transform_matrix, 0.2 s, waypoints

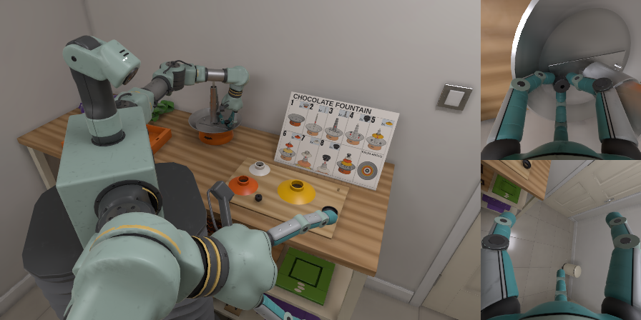R 259 -404 446, 80 19 -57, 46 -81 36, 142, tips 0 -82 147, 71 41 147, -71 41 147. L 462 598 93, -19 17 -97, -93 29 23, 20, tips 0 18 146, 16 -10 146, -14 -8 144. Camera 103 -636 820, 26 76 -59, 95 -32 0
right matrix: 0.394 0.459 0.796 0.259 0.551 -0.811 0.194 -0.404 0.735 0.362 -0.573 0.446; gripper: 0.142; thumb: 0.000 -0.082 0.147; index: 0.071 0.041 0.147; middle: -0.071 0.041 0.147
left matrix: -0.323 -0.927 -0.190 0.462 -0.941 0.293 0.171 0.598 -0.103 0.234 -0.967 0.093; gripper: 0.020; thumb: 0.000 0.018 0.146; index: 0.016 -0.010 0.146; middle: -0.014 -0.008 0.144

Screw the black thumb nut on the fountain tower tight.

right matrix: 0.394 0.459 0.796 0.258 0.550 -0.812 0.195 -0.404 0.736 0.361 -0.572 0.446
left matrix: -0.260 -0.946 -0.192 0.462 -0.958 0.228 0.173 0.598 -0.120 0.229 -0.966 0.095; gripper: 0.005; thumb: 0.000 0.010 0.143; index: 0.007 -0.003 0.141; middle: -0.006 -0.004 0.141
